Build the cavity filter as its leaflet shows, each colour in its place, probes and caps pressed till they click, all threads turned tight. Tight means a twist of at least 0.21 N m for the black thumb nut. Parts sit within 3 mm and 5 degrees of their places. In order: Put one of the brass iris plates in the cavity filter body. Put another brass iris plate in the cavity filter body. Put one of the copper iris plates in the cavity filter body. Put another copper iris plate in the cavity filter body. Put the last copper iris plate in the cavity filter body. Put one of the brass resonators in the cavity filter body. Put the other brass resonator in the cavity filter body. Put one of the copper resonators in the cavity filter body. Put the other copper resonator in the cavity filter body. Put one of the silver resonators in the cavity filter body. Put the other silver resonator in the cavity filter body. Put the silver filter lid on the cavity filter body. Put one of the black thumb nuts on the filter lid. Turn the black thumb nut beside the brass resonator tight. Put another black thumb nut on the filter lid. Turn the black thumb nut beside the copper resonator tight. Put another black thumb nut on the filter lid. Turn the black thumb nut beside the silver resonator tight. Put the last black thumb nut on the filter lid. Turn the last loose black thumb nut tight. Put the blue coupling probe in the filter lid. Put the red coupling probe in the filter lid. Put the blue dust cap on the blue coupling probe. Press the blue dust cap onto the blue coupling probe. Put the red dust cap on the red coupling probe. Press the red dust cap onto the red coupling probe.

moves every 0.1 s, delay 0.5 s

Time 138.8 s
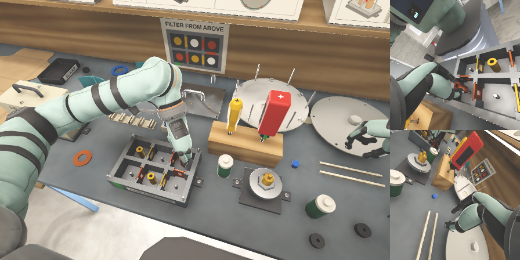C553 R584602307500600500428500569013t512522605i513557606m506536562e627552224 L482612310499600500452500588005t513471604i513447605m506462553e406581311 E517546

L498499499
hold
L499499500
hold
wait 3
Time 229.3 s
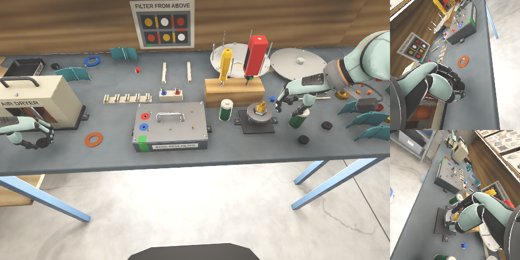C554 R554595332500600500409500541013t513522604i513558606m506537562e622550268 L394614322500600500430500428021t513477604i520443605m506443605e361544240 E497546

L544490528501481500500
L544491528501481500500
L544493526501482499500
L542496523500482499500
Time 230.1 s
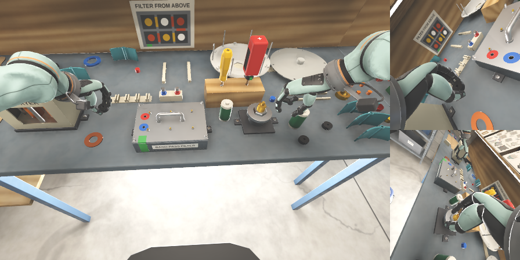C554 R554595332500600500409500541013t513522604i513558606m506537562e622550268 L433605346500600500479500402021t513477604i520443605m505443605e372556269 E497546

L507503500
hold
hold
hold
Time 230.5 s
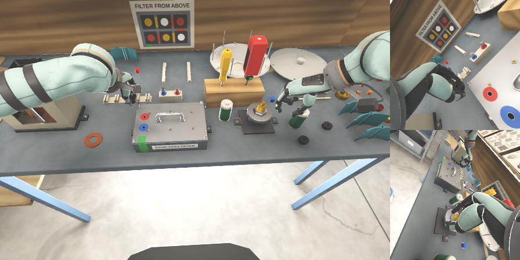C554 R554595332500600500409500541013t513522604i513558606m506537562e622550268 L450606354500600500504500400021t513477604i520443605m505443605e386560286 E497546

hold
Li499506498m501504499
L499499499
L498499499
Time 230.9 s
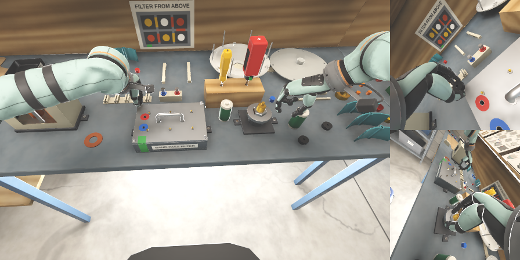C554 R554595332500600500409500541013t513522604i513558606m506537562e622550268 L453608355500600500509500400021t513477604i520443605m505443605e391561290 E497546

hold
hold
hold
hold
hold
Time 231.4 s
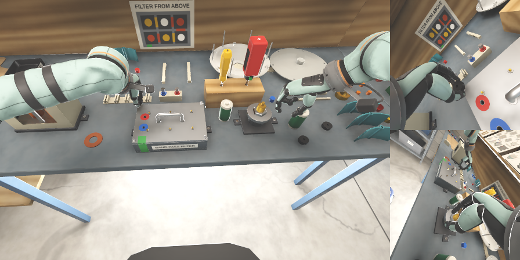C554 R554595332500600500409500541013t513522604i513558606m506537562e622550268 L452608355500600500509500400021t513477604i520444605m505443605e391561290 E497546

hold
L500499498
L500501498501499499500
L499502498
L499503499
L500503499
L500503499
hold
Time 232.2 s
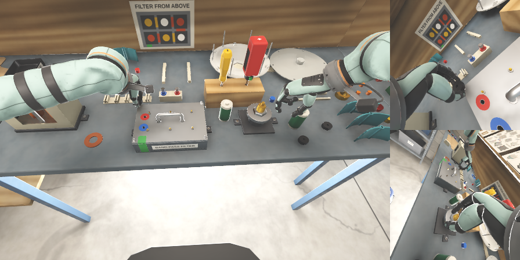C554 R554595332500600500409500541013t513522604i513558606m506537562e622550268 L452608354500600500509500400021t513477604i520444605m506443605e391561290 E497546

L499500498
hold
hold
L499499499500523500500
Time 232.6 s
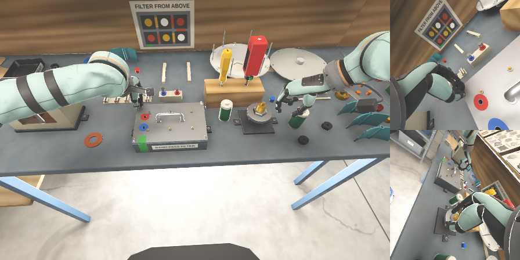C554 R554595332500600500409500541013t513522604i513558606m506537562e622550268 L452610354501600501510501400021t513477604i520444605m506443605e391562290 E497546

L499500498500546500500
L499500498501553500500
L500499499501550500500t500493498i499505499m500504499
L500499499501531499500t500498500i500502500m500502500
Lt500501500i500499500m500499500
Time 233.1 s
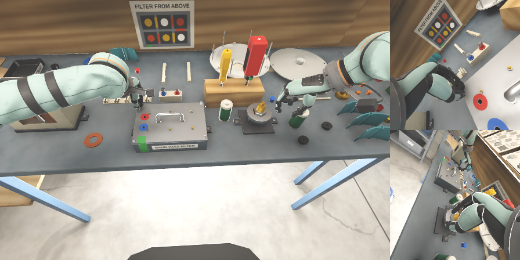C554 R554595332500600500409500541013t513522604i513558606m506537562e622550268 L452610354501600500504500400021t513477604i520443605m506443605e391563289 E497546

Lt500501500
Lt500502500i500498500m500498500
Lt500502500i500497500m500497500
L500498499t500507500i500494500m500494500
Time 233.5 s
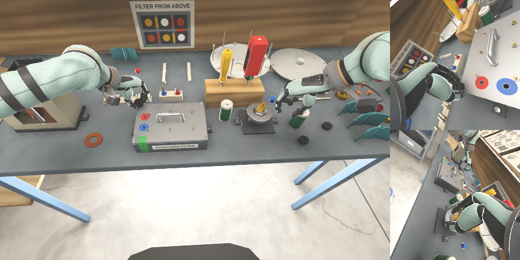C554 R554595332500600500409500541013t513522604i513558606m506537562e622550268 L452610354501600501437501422021t513477604i520443605m506443605e385563285 E497546

Lt500508500i500494500m500493500
Lm500495500
Lm500498500
Li500499500
hold
